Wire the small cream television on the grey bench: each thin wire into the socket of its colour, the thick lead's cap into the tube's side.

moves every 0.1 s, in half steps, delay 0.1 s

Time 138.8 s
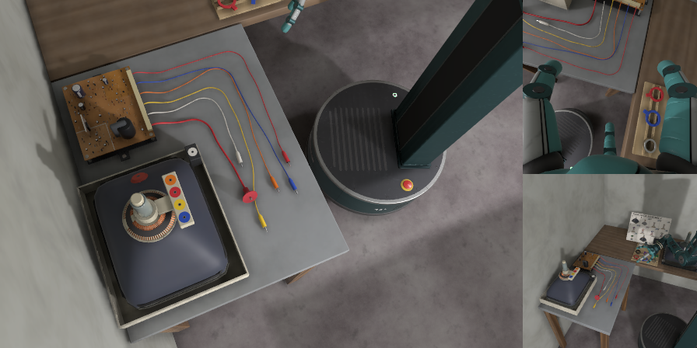C570 R521722438442575468475521594148t500416653i573542653m427542653e603677435

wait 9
R500496500
R498478499
R497458495
R495442481495500497500
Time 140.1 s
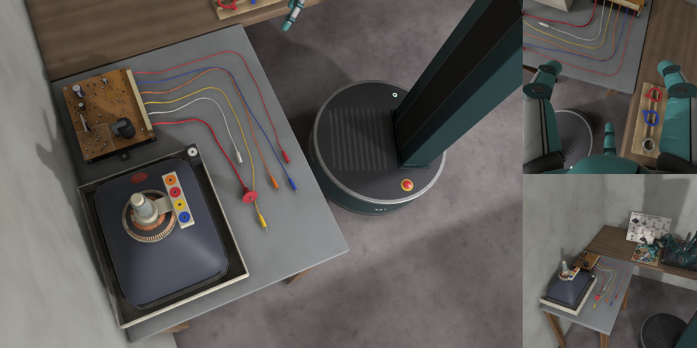C570 R520718437442575468475521594148t500416653i573542653m427542653e603677435

R496438462492502494500
R494452436487502491500
R496470412484500486500
R499474399481498482500
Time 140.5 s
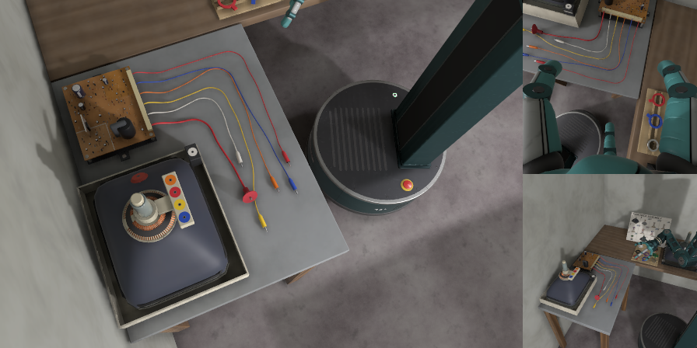C570 R520708422449577461478532592148t500416653i573542653m427542653e604677432

R503468400481496482500
R509462405481494482500
R514458408481492482500
R516458407481492482500
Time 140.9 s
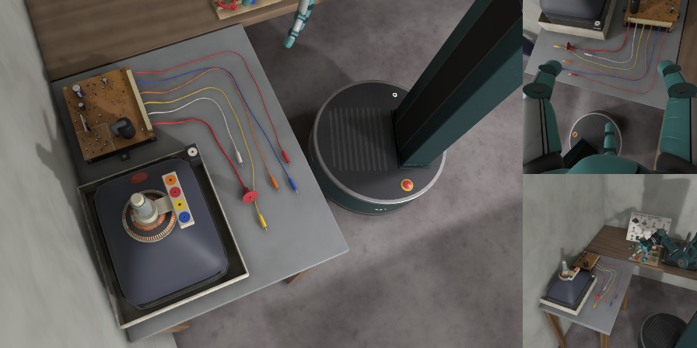C570 R522701404459577451479545587148t500416653i573542653m427542653e603677429

R515462405481494482500
R515464403481494482500
R516464407481496482500
R514466416483496482500
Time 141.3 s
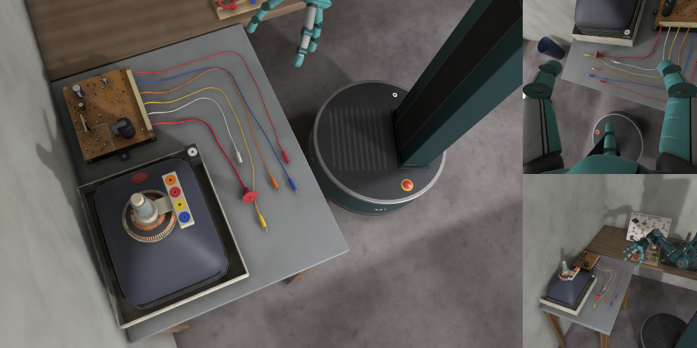C570 R526692382473574439484559579148t500416653i573542653m427542653e602677427

R513468429483496484500
R510472444486496487500
R508480457489498490500
R504488476495498495500
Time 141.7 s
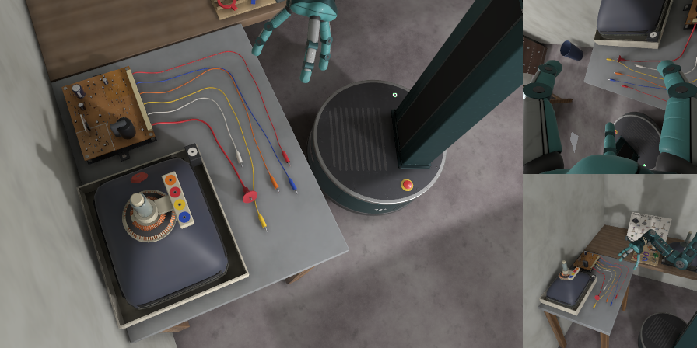C570 R528687371481571433488566574148t500416653i573542653m427542653e600677425

hold
hold
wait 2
B501500500
B508500502
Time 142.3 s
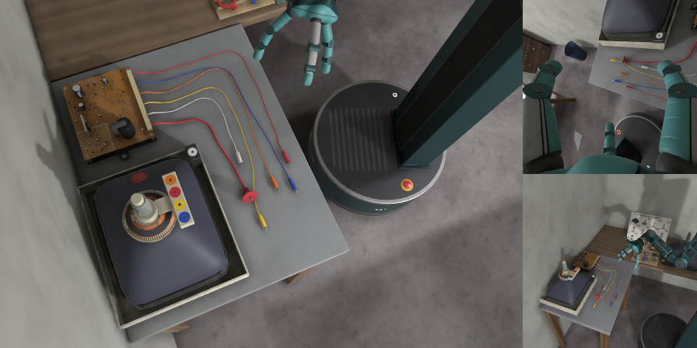C570 R528687371482571432488567573148t500416653i573542653m427542653e600677424

B522500505
B538500509
R489504499 B550501512
B558501515
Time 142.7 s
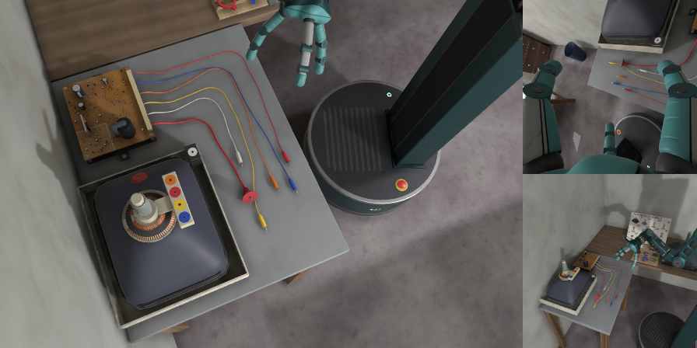C570 R520686369482571432486567573148t500416653i573542653m427542653e586677423

B561501514
B559501512
B551501512
B539500509
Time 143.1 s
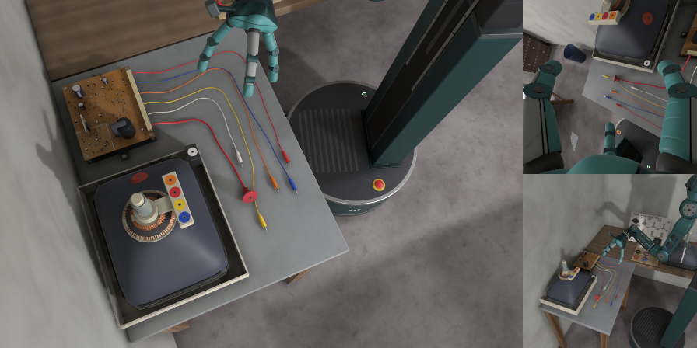C570 R496687362486571431484567572148t500416653i573542653m427542653e562677420

B525500505
hold
hold
hold
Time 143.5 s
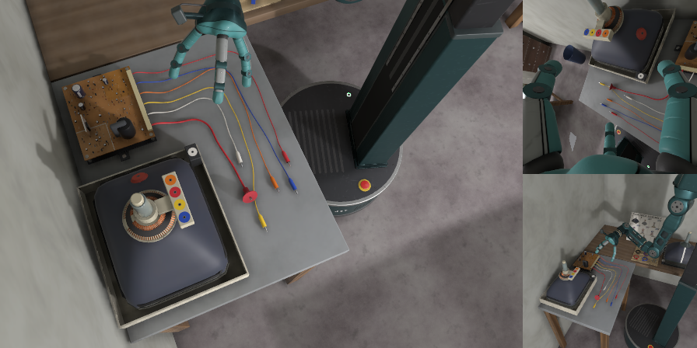C570 R487687360487571431483567572148t500416653i573542653m427542653e556677419

hold
hold
hold
R496504499
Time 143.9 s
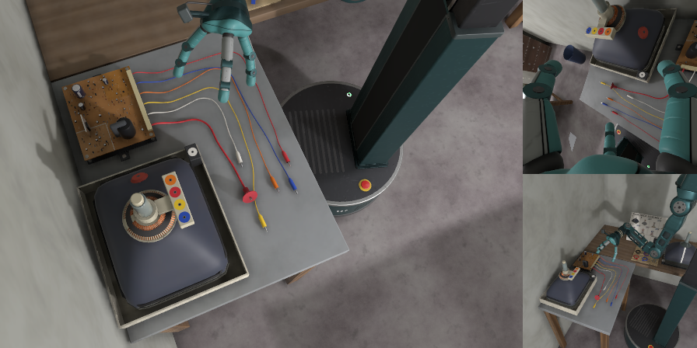C570 R489687360486571431483567572148t500416653i573542653m427542653e556677419

R500510500e500510500
R504522501e500526500
R504538501e500540500
R500550500e502544500
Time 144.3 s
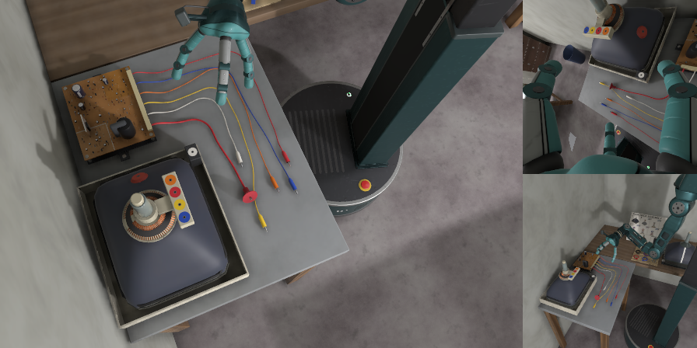C570 R489690360486571431483567572148t500416653i573542653m427542653e556681419

R498554499e502544500
R498552500e502544500
R500546500e500544500
R502540500e500544500
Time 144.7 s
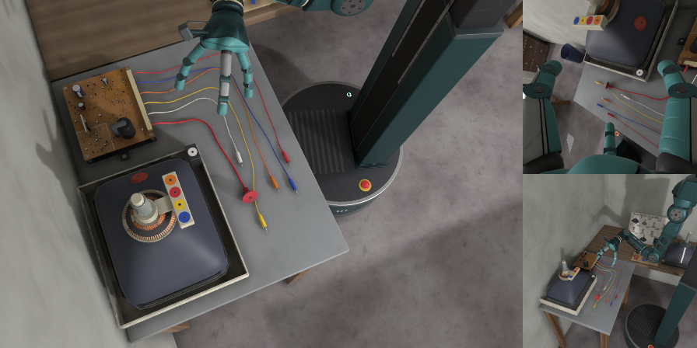C570 R488701360486571431483567572148t500416653i573542653m427542653e557690419

R502540500e500544500
R500544500e500544500
R498544500e500544500
R498540500e498544500
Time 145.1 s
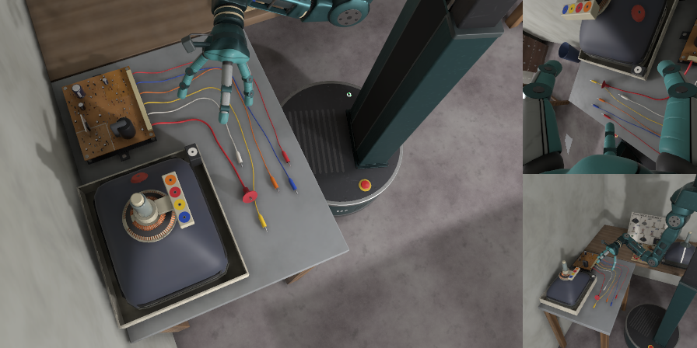C570 R489711360486571431483567572148t500416653i573542653m427542653e557699419

R500532500e496544499
R500518500e498530500
hold
hold
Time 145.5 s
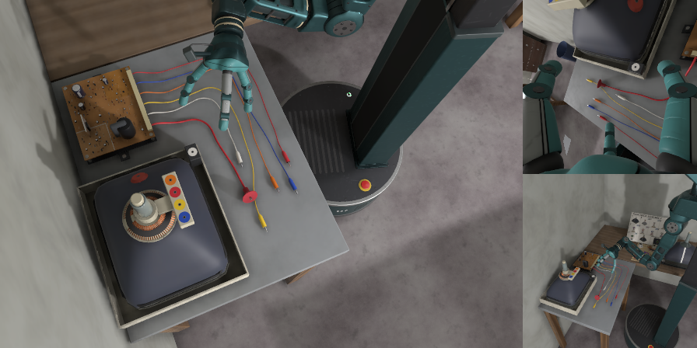C570 R489715360486571431483567572148t500416653i573542653m427542653e556706419

hold
hold
Rt500501500i499499500m501499500
Rt500508501i491495501m509495501
Rt500527506i474485506m526485506
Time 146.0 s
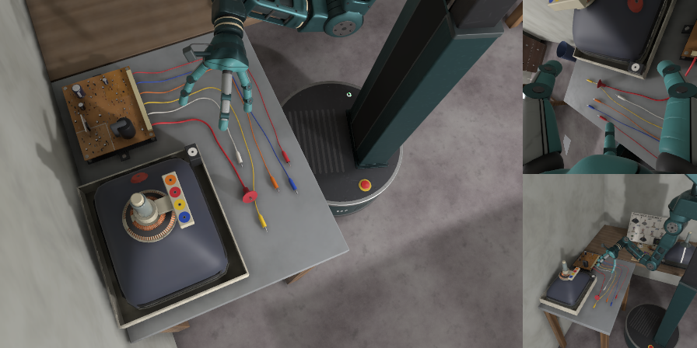C570 R489715360486571431483567572146t500418653i570540653m430540653e556705419

Rt500543506i471483505m529483505
Rt500544502i471483502m529483502
Rt500547493i471483498m529483498
Rt500547481i476486495m524486495
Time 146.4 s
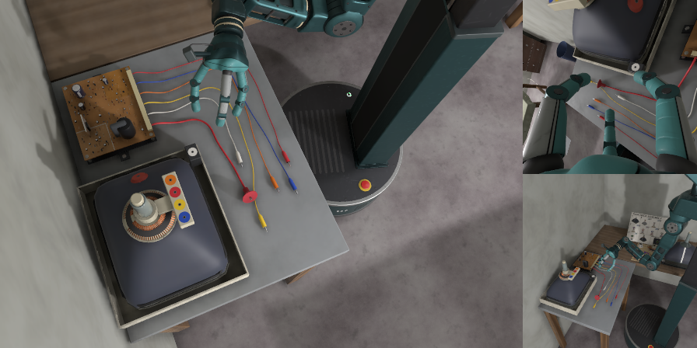C570 R489715360486571431483567572045t500478655i531518657m469518657e556705419

Rt500544472i483490495m517490495
Rt500537464
Rt500527469
Rt500516480
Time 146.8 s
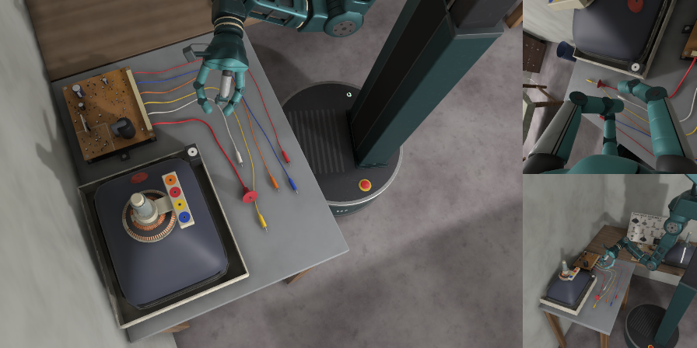C570 R489715360486571431483567572028t500523619i519511652m481511652e556705419

Rt500507488
hold
R501504498t500500496
R507518486499494496500t500500497
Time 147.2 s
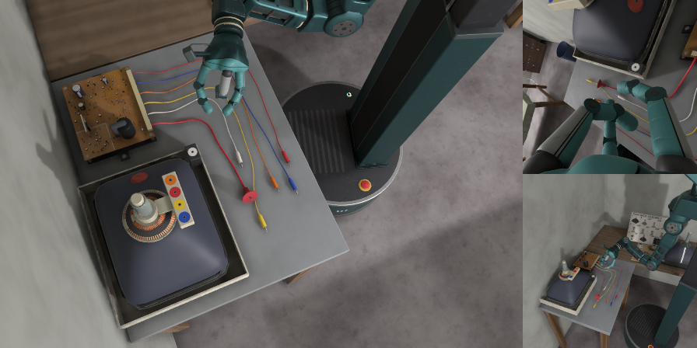C570 R489716360486571431483567572032t500530607i519511652m481511652e556705419

R513536472498486492500
R520552456497482488500
R525562444497480486500
R531574436497478486500t500500501
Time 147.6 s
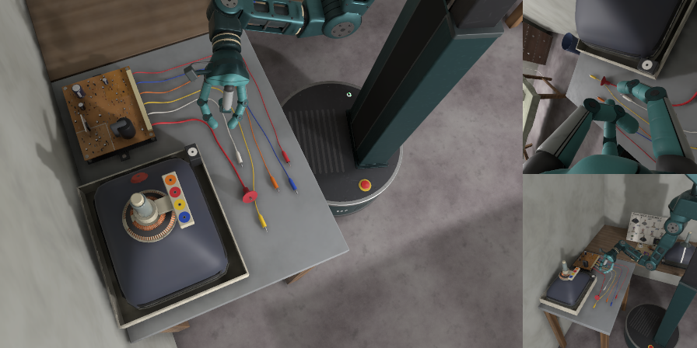C570 R493725351500570429480570569032t500530605i519511652m481511652e554705417

R535580433497476486500
R540578432498476486500t500500501
R545574433498476486500
R541570442498480486500
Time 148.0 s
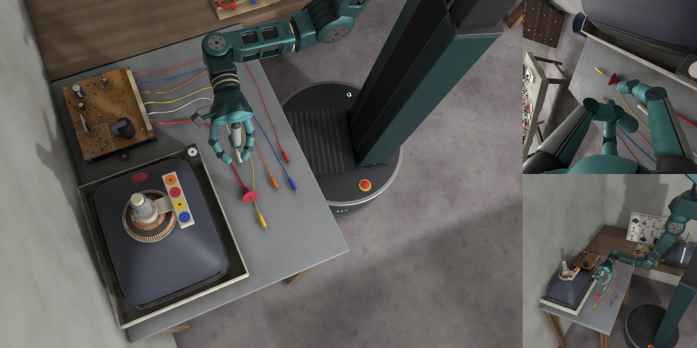C570 R503743336521567429475574563032t500530606i519511652m481511652e547702411

R530566455501486489500
R511558470502492493500
R496548484501496498500
R495530495
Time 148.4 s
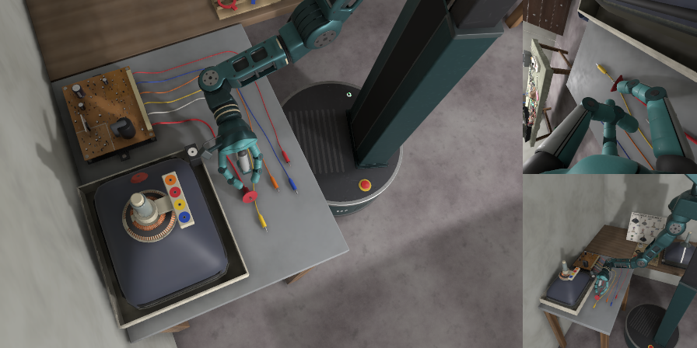C570 R505754330528567431475575562032t500530606i519511652m481511652e538698405

R498512500
hold
hold
hold
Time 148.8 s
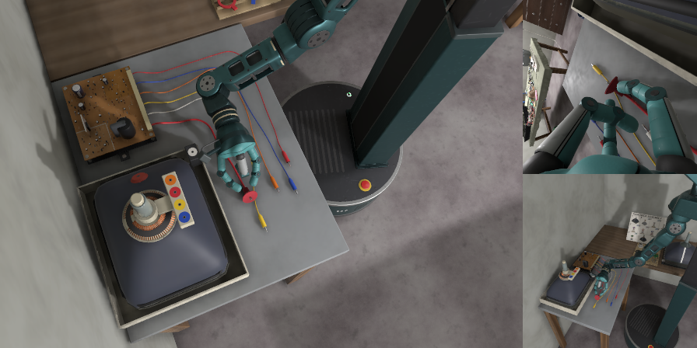C570 R505755330528567431475574562032t500530606i519511652m481511652e537697404

R502510493
R505518486500498500500
R506522484
R505520488
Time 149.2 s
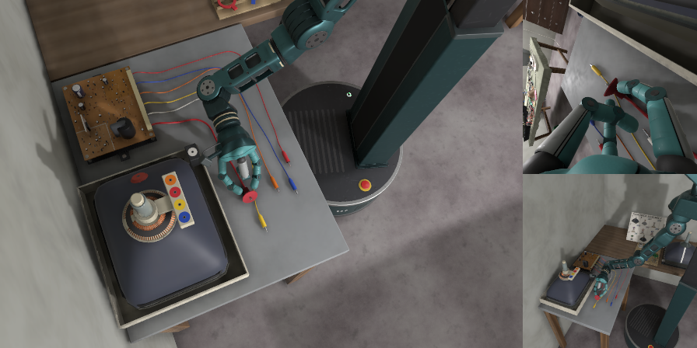C570 R506758328529567431474574562032t500530606i519511652m481511652e534695402

R503516495
R502510500
R500506500
hold
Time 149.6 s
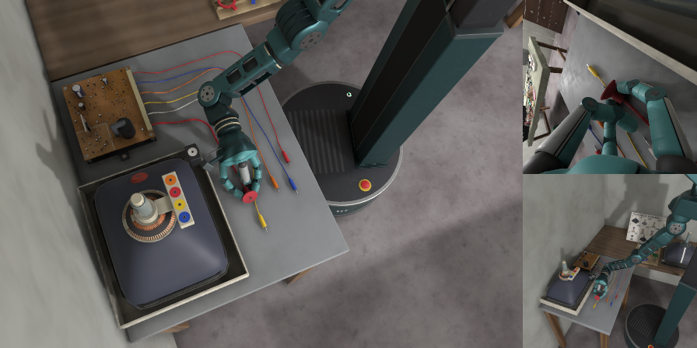C570 R506760328529567431474574562032t500530606i519511652m481511652e531693400

hold
hold
Ri488493500m512493500
hold
hold
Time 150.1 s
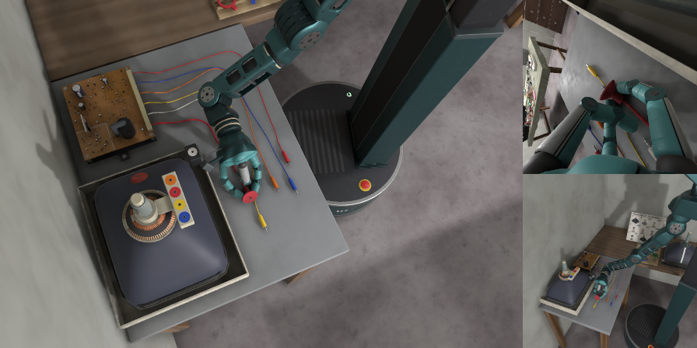C570 R506761327529567431474574562025t500530606i514508653m486508653e531693400

Ri489494498m510494498
Ri484491494m515491494
Ri483490493m515491494
hold
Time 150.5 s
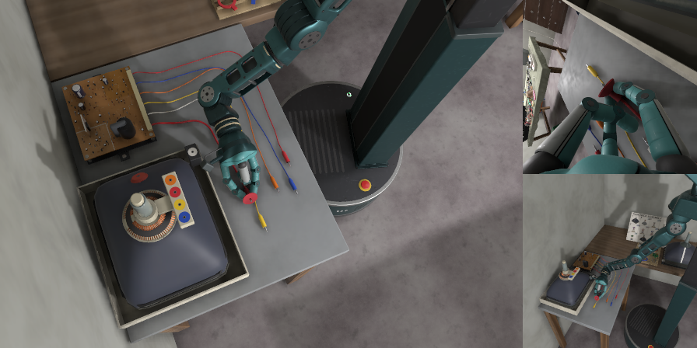C570 R506760328529567431474574562021t500530606i512507656m489507656e531693400

hold
hold
hold
hold
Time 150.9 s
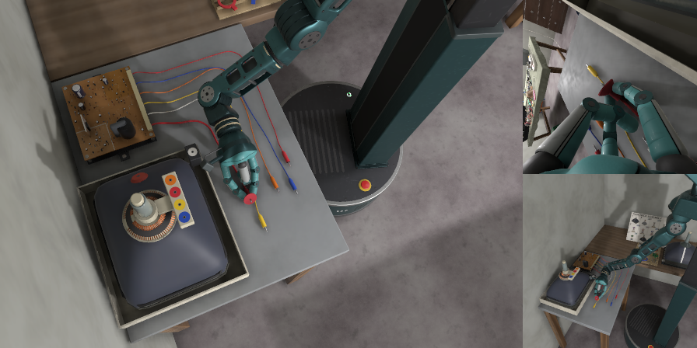C570 R506760328529567431474574562020t500530606i512507656m489506656e531693400

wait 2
R502482500
R502460501500500502500
R501444510499498511500
R492440518497494521500
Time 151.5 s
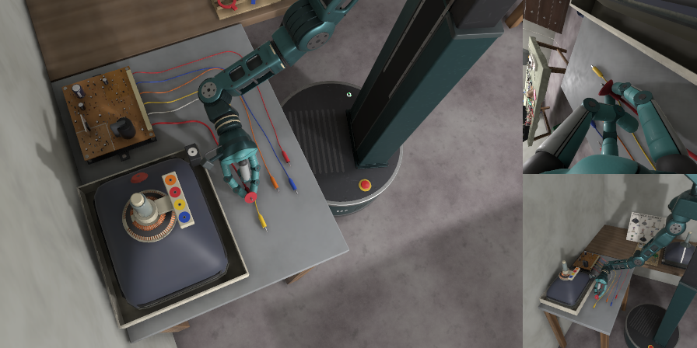C570 R506752329526568432470573561020t500530606i511506656m489506656e539698404

R477446522495492530500
R464456522494492534500
R455466520493492537500
R451470519493492537500
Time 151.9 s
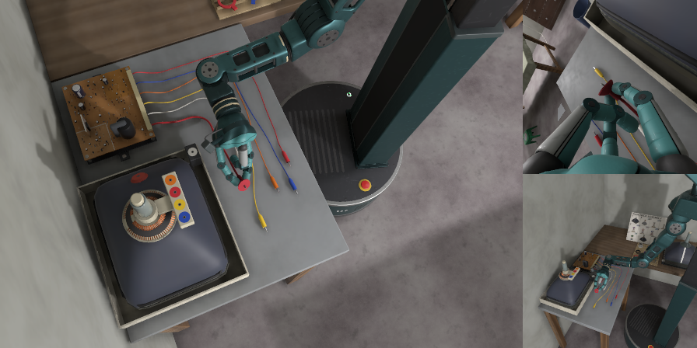C570 R498744333513570430449565556020t500530606i511506656m489506656e542700408

R450468521495492538500
R450466523495492538500
R451464525495492538500
R451460525497494538500
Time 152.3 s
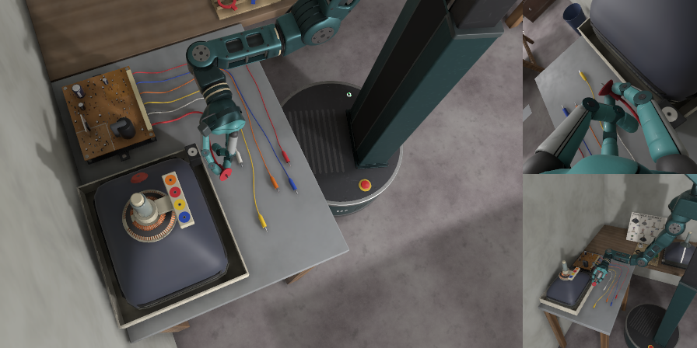C570 R489738337499569428432552551020t500530606i511506656m489506656e539699409

R453456524497494538500
R455454526497496538500
R457456525498496540500
R460458523500496539500
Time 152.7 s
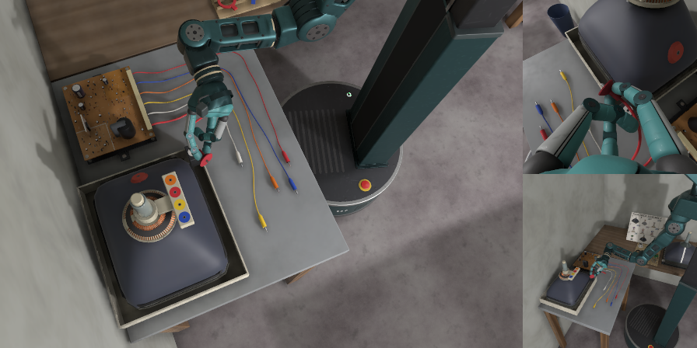C570 R478727343481565426417529548020t500530606i511506656m489506656e538699411

R459462519500498539500
R458468515502498539500
R458476507502498539500
R455482501502496539500
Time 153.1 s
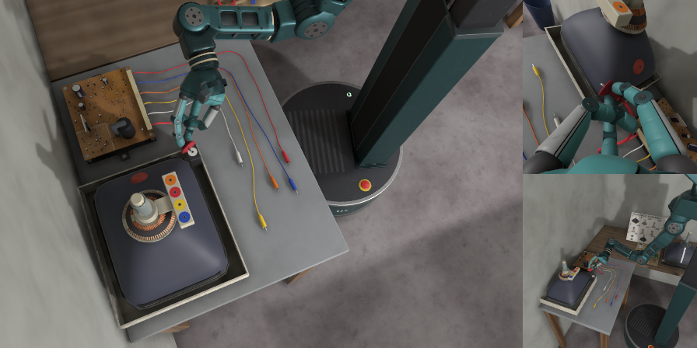C570 R469721345465557426411505546020t500530606i511506656m489506656e537698412

R456492497504496538500
R455498493504496540500
R458502490504496540500
R460504488506496538500
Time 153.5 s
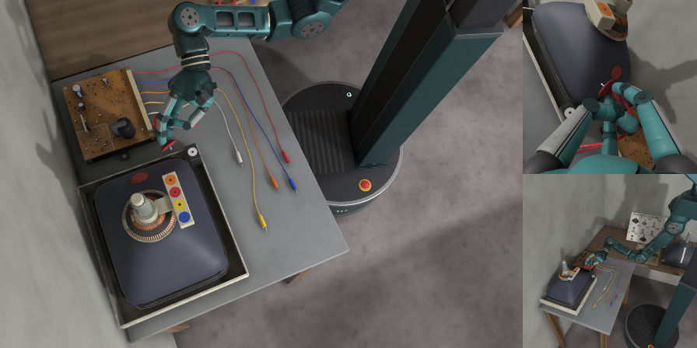C570 R460720344454549426412482543020t500530606i511506656m489506656e535697411

R461506485506496538500
R463506485506496540500
R465506486506498540500
R466504488506498538500
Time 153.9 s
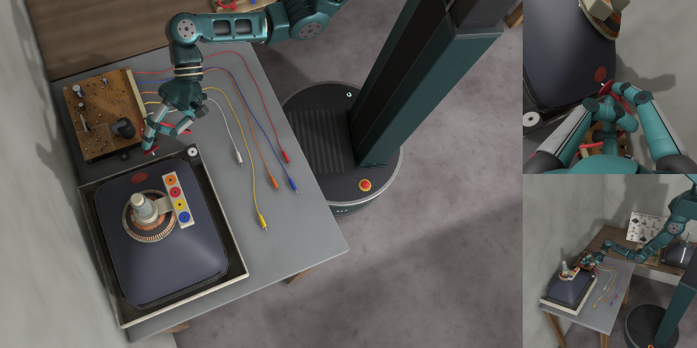C570 R452721341444537426419456540020t500530606i511506656m489506656e534696409

R468504489507498537500
R472504489507496537500
R478508487507498535500
R483510484505498530500
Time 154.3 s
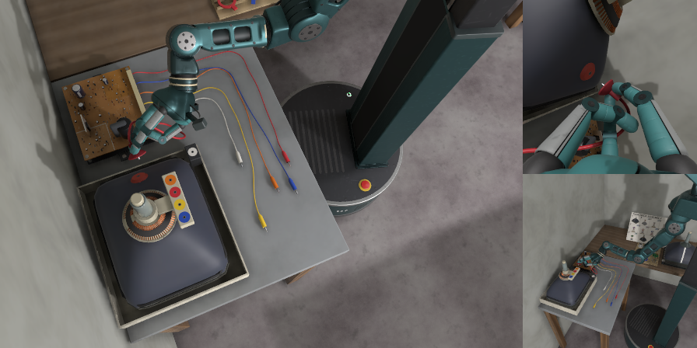C570 R445722338436523427435433535020t500530606i511506656m489506656e533696408

R493518481505498521500
R500522477503500514500
R504518484
hold
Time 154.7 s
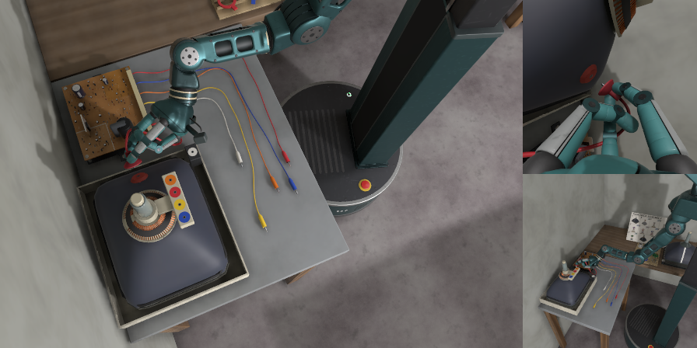C570 R445725334435519427441427534021t500530606i512507657m489506656e534696406

hold
hold
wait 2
R501506496503496497500
R502512493505492495500
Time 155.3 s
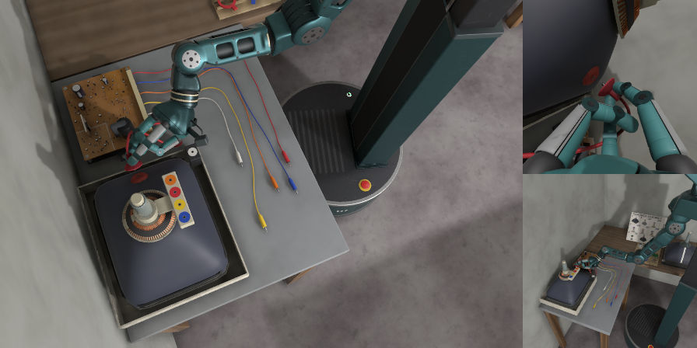C570 R445726335435520427440427534022t500530606i512507657m488507656e534696406

R503514489
R503514489
R506512490
R504508493
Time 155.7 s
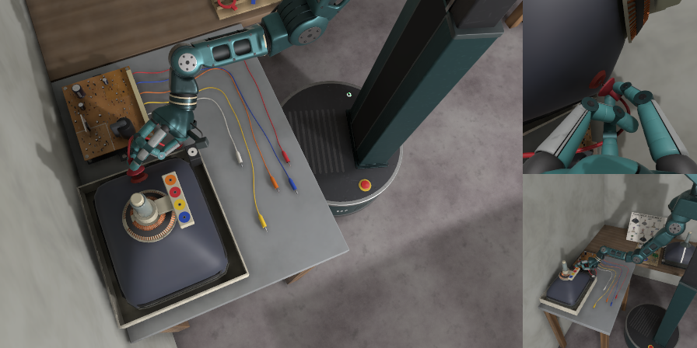C570 R446729332438522425438428530022t500530606i513507657m488507656e532695405

hold
hold
hold
R502508493
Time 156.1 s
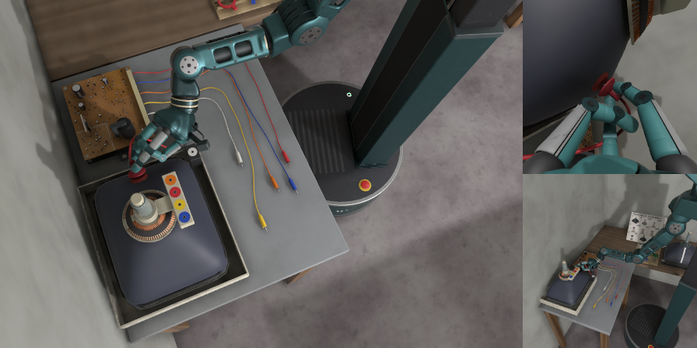C570 R446729332438522425438428530022t500530606i513507657m488507656e532695405

R504512491
R508514490
R511520487
R513524484
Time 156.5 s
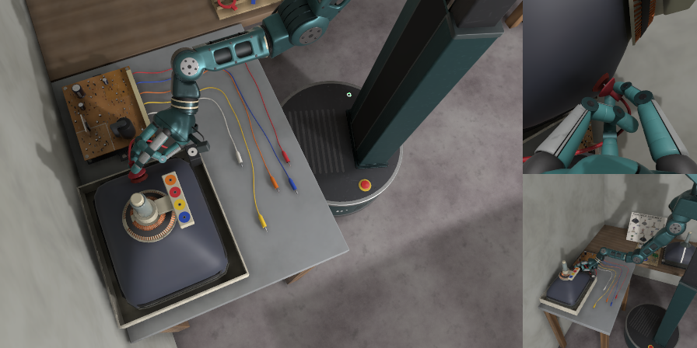C570 R447730331437521425439427531022t500530606i513507657m488507656e533695404

R514526482
R514528482
R515528480
hold
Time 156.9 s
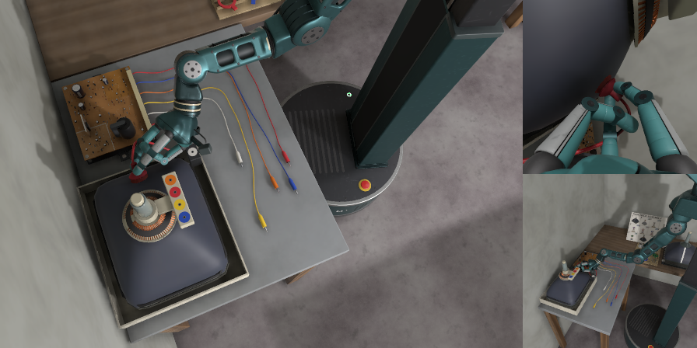C570 R447731330436520426440427532022t500530606i513508657m488507657e533695404

hold
hold
R514526482
R514528482
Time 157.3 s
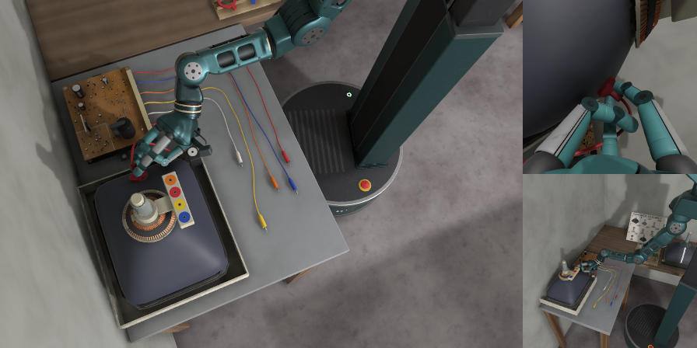C570 R447731330436520426440427532022t500530606i513508657m488507657e533695404

R515528480
R514528482
R511522487
R508516490
